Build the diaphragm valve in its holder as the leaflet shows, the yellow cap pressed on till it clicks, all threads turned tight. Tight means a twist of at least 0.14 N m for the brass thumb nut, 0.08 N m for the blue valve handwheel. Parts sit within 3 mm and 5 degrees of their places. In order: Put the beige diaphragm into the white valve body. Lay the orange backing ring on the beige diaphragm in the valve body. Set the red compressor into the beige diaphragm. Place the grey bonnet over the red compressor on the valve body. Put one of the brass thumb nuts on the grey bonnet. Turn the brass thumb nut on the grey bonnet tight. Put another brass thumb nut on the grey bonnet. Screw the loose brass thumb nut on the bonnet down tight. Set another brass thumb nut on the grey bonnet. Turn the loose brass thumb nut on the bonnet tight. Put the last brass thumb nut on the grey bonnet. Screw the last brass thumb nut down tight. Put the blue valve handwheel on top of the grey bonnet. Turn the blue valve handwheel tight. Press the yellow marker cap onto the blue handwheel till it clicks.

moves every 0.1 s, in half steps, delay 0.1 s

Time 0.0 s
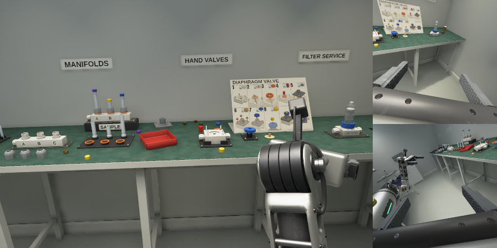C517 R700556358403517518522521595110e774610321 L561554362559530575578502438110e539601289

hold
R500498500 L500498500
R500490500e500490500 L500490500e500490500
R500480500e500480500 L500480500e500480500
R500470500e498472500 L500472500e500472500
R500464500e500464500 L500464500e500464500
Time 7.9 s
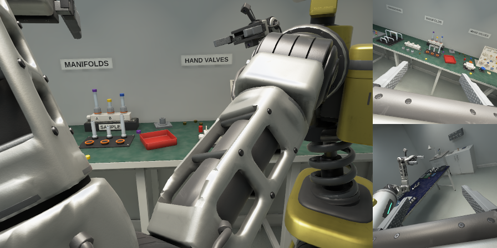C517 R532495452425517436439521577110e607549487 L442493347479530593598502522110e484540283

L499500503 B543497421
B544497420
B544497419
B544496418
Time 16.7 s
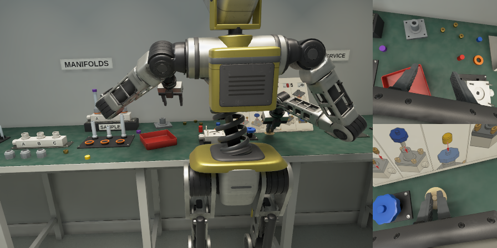C517 R599602543500584554600500501010e635569451 L482568550508584554599500486069e426551479

R416436489496478501500
R389462486496466501500
R377480484498462499500
R373488485498462499500
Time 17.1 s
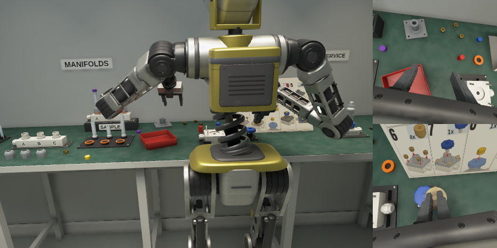C517 R580590541490585551598500520010e631571461 L482568550508584554599500486069e426551479

R371492484499462502500e452508557
R374492483499464502500e454502557
R376494482501464502500e458494563
R380494483501466502500e455494560
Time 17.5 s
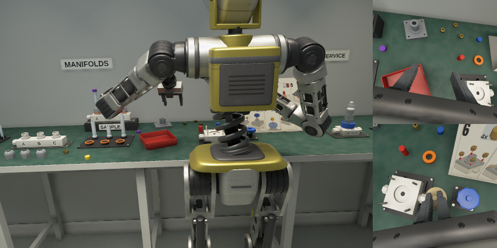C517 R552588537476585546589500547010e620573474 L482568550508584554599500486069e426551479

R402494487501472502500
R424494490501478502500
R450498491501486502500
R472498496501492502500e493494517
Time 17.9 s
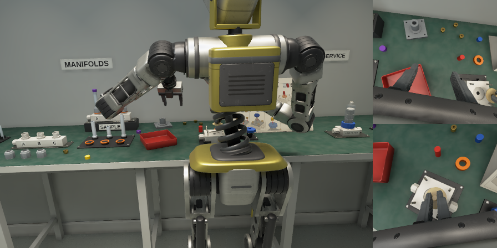C517 R532587534466584542578500563010e610572484 L482568550508584554599500486069e426551479

R490500499
hold
hold
hold
R500520500
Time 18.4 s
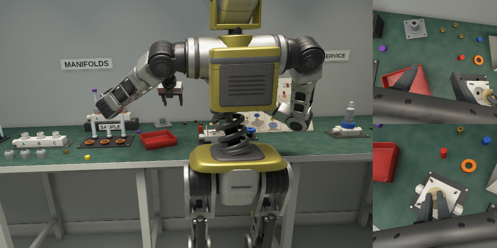C517 R530587534465584541576500565010e609572486 L482568550508584554599500486069e426551479

R500538500
R501544498
R501540498
R500532500
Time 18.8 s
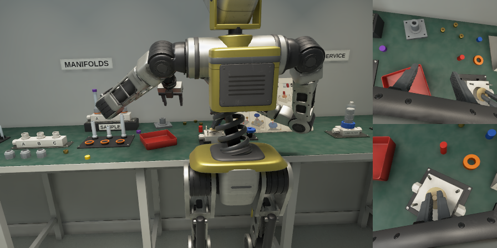C517 R530594534465584541576500565010e610573483 L482568550508584554599500486069e426551479

R500524500
R501514498
hold
R500500500
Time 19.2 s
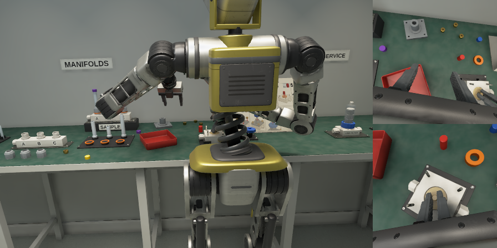C517 R530599534465584541576500565010e611574481 L482568550508584554599500486069e426551479

hold
R499500502500500500510 L502502501498502499500
R499500502500498500509 L517510507498506499500
R500500500 L536520513498514501500
R500500500500500500500 L561534520498524501500
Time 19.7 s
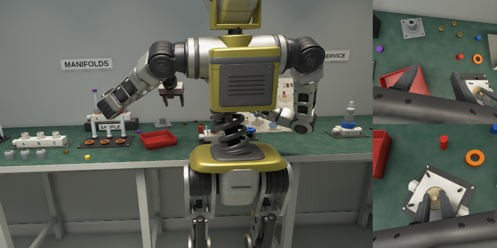C517 R530599534465584541576500565019e611574481 L484569551510584553598500482069e426551479

R500496500 L582544525498530501500
R500480500 L594552528498536501500
R508460500500502500509 L600554530498538499500
R544458505498512499500 L602554530501540498500
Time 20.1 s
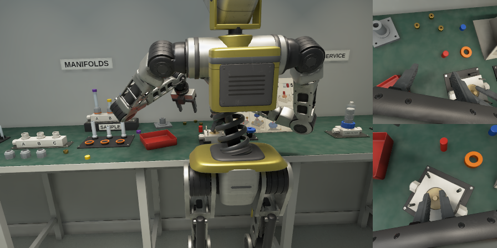C517 R530597534465584541576500565019e611573482 L499578555519585548593500463069e436556487

R584468513496524499511 L602554530501540498500
R608482516494532498500 L602554530502538499500
R621492515497534497510 L596550529502536499500
R626498513497534497500 L577540523503530497500
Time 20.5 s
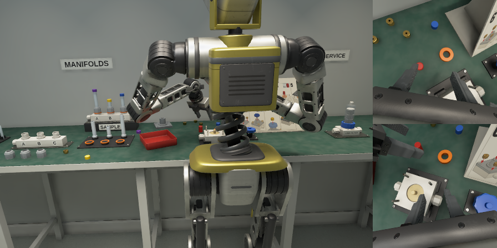C517 R549590536474585545587501549049e620571481 L524592563534585540576500435069e450560495

R626498511498534499511 L556528517503522497500
R625496508499534498500e569472450 L534520510502514499500
R626496504501534498510e564468446 L519510506501508498500
R623496501501534498500e565460444 L508504502
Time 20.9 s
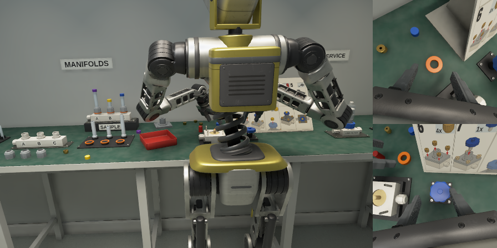C517 R576589538487586549597500526070e636565470 L535597566541584535565500424069e459560499

R617496500502534499506
R599498498502528501500
R576498498502520501500
R549498498502514499500
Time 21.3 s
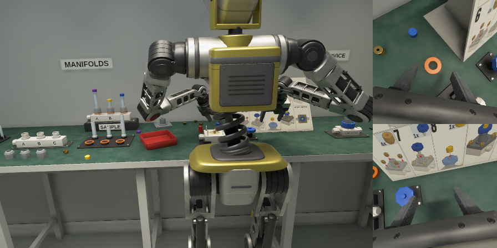C517 R600588538498586552600501503076e649556459 L536598566542584535564500423069e459560500

R527500500501508498500
R513500500
hold
R500500500
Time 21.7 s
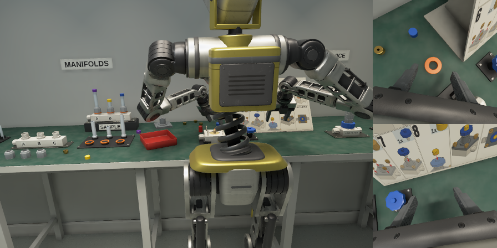C517 R605588538501585552600500498076e652552455 L536598566542584535564500424069e459560499

hold
L501502502
L508514509500498500500
L516528517499496498500
L520538518499494498500
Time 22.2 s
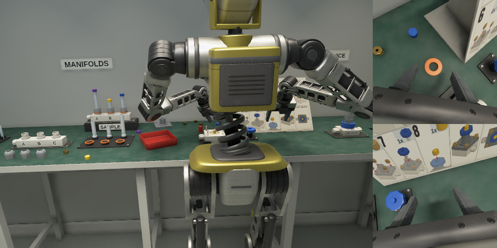C517 R605588538501585552600500498076e652552455 L537600567542584535565499424069e460561500

L518542518498494499500
L511540512
L503534503
L500520500502502501500
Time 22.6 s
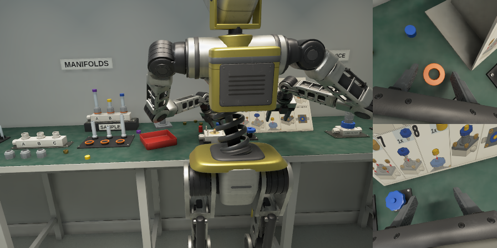C517 R605588538501585552600500498076e652552455 L540608571541584535568498426069e466562500

L500506500502504501473
L500500500502506501500
L498500499503504503500
L498500499501502502500
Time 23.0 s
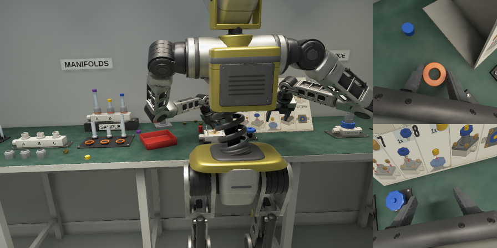C517 R605588538501585552600500498076e652552455 L540610570542584535565499424047e466562500

hold
hold
L499480498
L498456491
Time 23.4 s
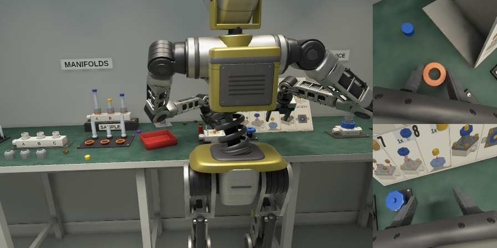C517 R605588538501585552600500498076e652552455 L540610570541584535565500424047e466562500

L494432471500496500500
L488420444500490500500e463504483
L479420423500488500500e460510473
L477430410500486500500
